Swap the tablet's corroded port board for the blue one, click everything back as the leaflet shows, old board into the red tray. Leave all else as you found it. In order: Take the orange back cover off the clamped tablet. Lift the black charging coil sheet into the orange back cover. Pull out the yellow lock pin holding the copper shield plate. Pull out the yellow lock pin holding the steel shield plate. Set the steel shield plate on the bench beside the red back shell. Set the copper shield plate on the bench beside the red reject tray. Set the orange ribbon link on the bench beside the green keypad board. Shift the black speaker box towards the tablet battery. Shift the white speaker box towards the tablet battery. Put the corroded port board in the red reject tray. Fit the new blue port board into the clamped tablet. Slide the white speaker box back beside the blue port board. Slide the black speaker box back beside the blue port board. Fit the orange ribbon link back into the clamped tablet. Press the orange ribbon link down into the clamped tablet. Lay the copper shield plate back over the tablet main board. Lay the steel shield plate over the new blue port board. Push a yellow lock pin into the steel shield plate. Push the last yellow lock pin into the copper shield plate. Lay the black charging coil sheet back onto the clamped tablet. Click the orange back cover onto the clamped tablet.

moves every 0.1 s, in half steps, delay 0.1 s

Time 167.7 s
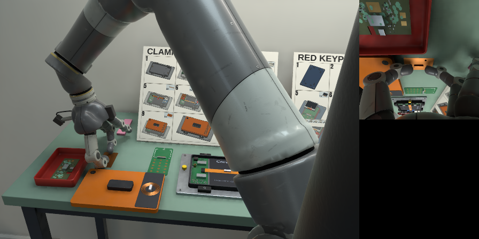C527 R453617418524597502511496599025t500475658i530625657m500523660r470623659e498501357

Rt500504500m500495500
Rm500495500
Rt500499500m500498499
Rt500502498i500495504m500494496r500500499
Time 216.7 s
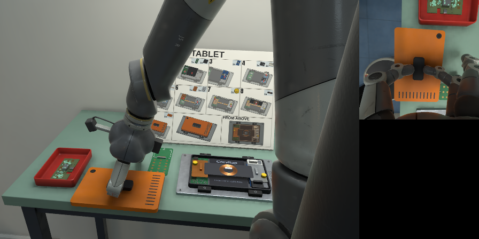C527 R467612386469595507509496599020t500476658i530607670m500520660r470607670e529476326

R504448500i500492504
R525448506
R559464513
R583480519t500510494i500496501
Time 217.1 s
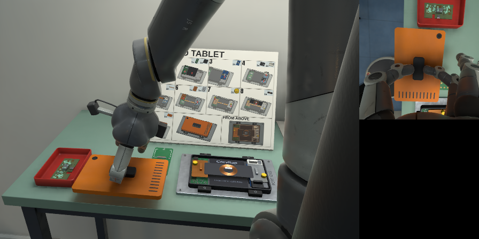C527 R471602387469595507509495599020t500476659i530598675m500519660r470600675e532474318

R595492521
R598500522
R598500523
R598500523
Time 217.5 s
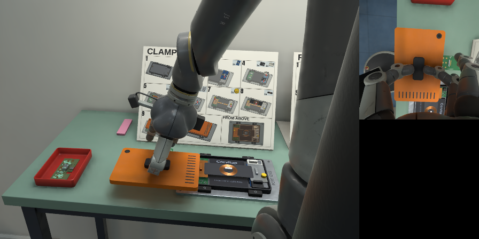C527 R492601391469595507509495599020t500476659i530594676m500519660r470600675e536473313

R600500523
R600502523
R600500523
R598500522
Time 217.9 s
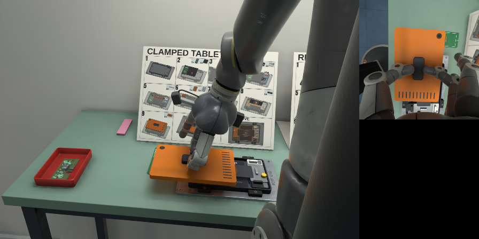C527 R514601396469595507509495599020t500476659i530594676m500519660r470600675e539473314

R593500521
R576508518
R550518513
R525520506
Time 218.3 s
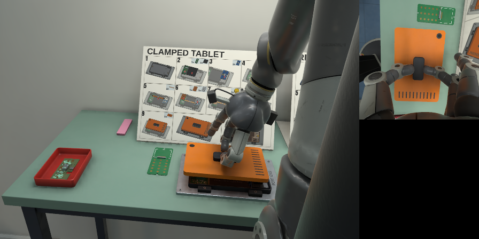C527 R532602400469595507509496599020t500476659i530594676m500519660r470600675e541473319

hold
hold
R499500498
hold
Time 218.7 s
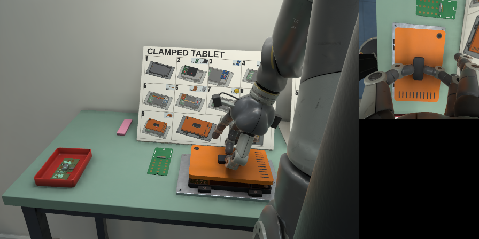C527 R534604401469595507509496599020t500476659i530594676m500519660r470600675e542474322

hold
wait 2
R500506500t500515491i500502499m500477487r500501499
R500514500t500519488i500502500m500471482
R500518500i500501500m500471481r500500499
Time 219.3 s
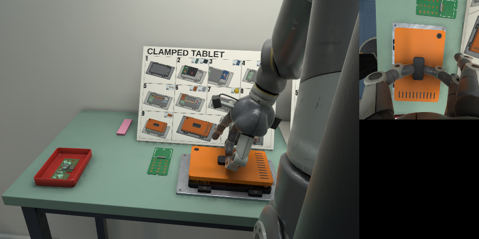C527 R534605401469595507509496599020t500476659i530595676m500519660r470600675e542474322

R500518500t500521487m500470481r500498501
R500516500r500496502
R500514500i500499501m500469480r500495502
R500520500
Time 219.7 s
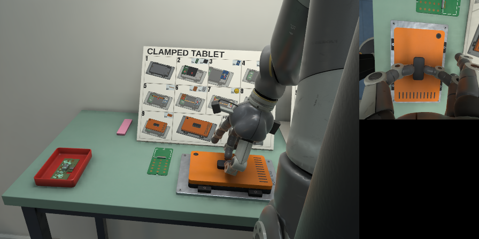C527 R534608401469595507509496599020t500477658i530595676m500520661r470598675e542475325

R500526500
R500530500
R500534500
R500534500t500520490
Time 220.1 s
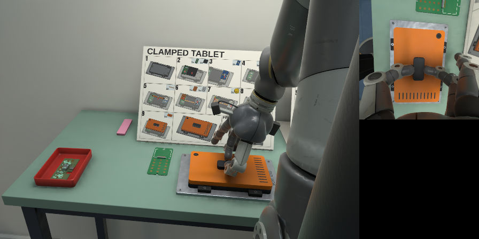C527 R534609401469595508510495599021t500477657i530595677m500521660r470594676e542475326

R500528500
R500518500
R500508500
R500500500
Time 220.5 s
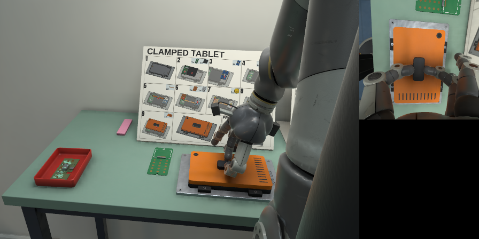C527 R534609401469595507510495599020t500477657i530595677m500520660r470594676e542475326

R500492500
R500492500
Rt500520488m500468478
hold
hold
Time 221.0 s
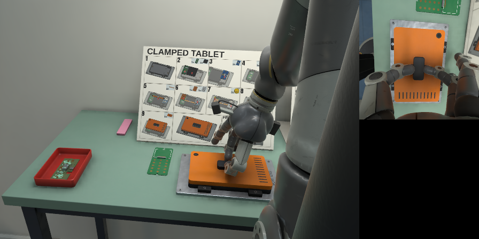C527 R534608401469595507509496599019t500477659i530595677m500520662r470594676e542475325

hold
R497496499t500511494m500482490
Rt500500499m500499500
Rt500498500m500501500
R497496499t500497500m500503500
R500498500t500495500m500505500
Rt500492500i500508496m500509499r500509496
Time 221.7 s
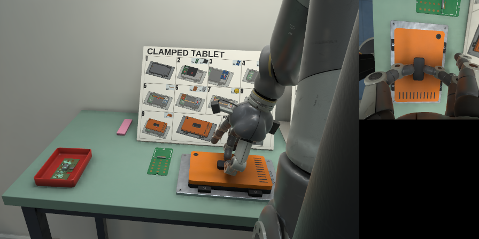C527 R534608401469595507509496599021t500476659i530595677m500520662r470594676e542475325

Rt500486501i500517491m500514500r500517491
Rt500489501i500522486r500517491
Ri500519487r500516489
Rt500497500i500513489m500503500r500515489
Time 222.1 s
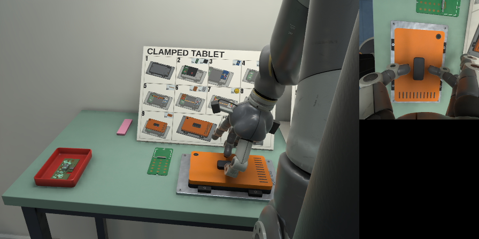C527 R534608401469595507509496599045t500465659i530610669m500533662r470608669e542475325

Rt500499500i500508493r500512491
Ri500504497
Ri500503497r500502498
Ri500505496r500502498
